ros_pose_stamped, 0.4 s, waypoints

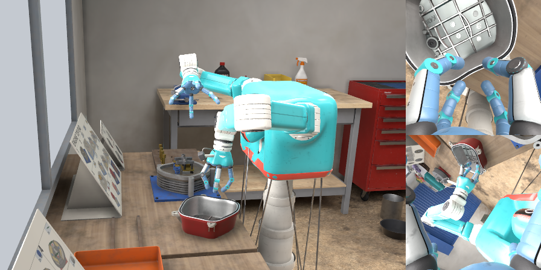R 338 -64 1149, -2 76 -64, -100 -3 0, 126, tips 0 -90 112, 89 0 112, 0 90 112, -90 0 112. L 311 227 930, 15 11 -98, 96 -23 13, 36, tips 0 25 123, 24 0 123, 0 -25 123, -24 0 123. Base. Camera 600 1528 1469, -18 -95 -26, -98 17 3
right_pose: {position: {x: 0.3379, y: -0.0636, z: 1.1487}, orientation: {x: -0.651, y: 0.631, z: 0.302, w: 0.294}}
right_gripper: {position: 0.1261}
right_thumb: {thumb_x: 0.0000, thumb_y: -0.0898, thumb_z: 0.1118}
right_index: {index_x: 0.0894, index_y: 0.0000, index_z: 0.1120}
right_middle: {middle_x: 0.0000, middle_y: 0.0895, middle_z: 0.1120}
right_ring: {ring_x: -0.0899, ring_y: 0.0000, ring_z: 0.1121}
left_pose: {position: {x: 0.3109, y: 0.2267, z: 0.9296}, orientation: {x: 0.780, y: 0.619, z: 0.094, w: 0.006}}
left_gripper: {position: 0.0357}
left_thumb: {thumb_x: 0.0000, thumb_y: 0.0245, thumb_z: 0.1230}
left_index: {index_x: 0.0244, index_y: 0.0000, index_z: 0.1233}
left_middle: {middle_x: 0.0000, middle_y: -0.0245, middle_z: 0.1231}
left_ring: {ring_x: -0.0244, ring_y: 0.0000, ring_z: 0.1232}
base: {forward: 0.0000, left: 0.0000, turn_left: 0.000}

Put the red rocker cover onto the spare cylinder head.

right_thumb: {thumb_x: 0.0000, thumb_y: -0.0900, thumb_z: 0.1122}
right_index: {index_x: 0.0896, index_y: 0.0000, index_z: 0.1118}
right_middle: {middle_x: 0.0000, middle_y: 0.0896, middle_z: 0.1119}
right_ring: {ring_x: -0.0899, ring_y: 0.0000, ring_z: 0.1120}
left_pose: {position: {x: 0.3027, y: 0.2129, z: 0.9313}, orientation: {x: 0.608, y: 0.786, z: 0.115, w: -0.016}}
left_gripper: {position: 0.0365}
left_index: {index_x: 0.0247, index_y: 0.0000, index_z: 0.1234}
left_middle: {middle_x: 0.0000, middle_y: -0.0249, middle_z: 0.1232}
left_ring: {ring_x: -0.0248, ring_y: 0.0000, ring_z: 0.1233}
